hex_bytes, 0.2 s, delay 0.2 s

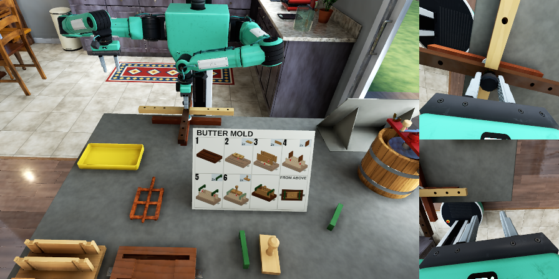R -439 503 1063, 0 100 0, -99 0 -15, 46. L -102 668 1039, -1 100 0, 6 0 -100, 34. Base. Camera 787, 1 65 76, 100 -2 0

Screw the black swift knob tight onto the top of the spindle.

800800800800800800953800800800800800800942800800800
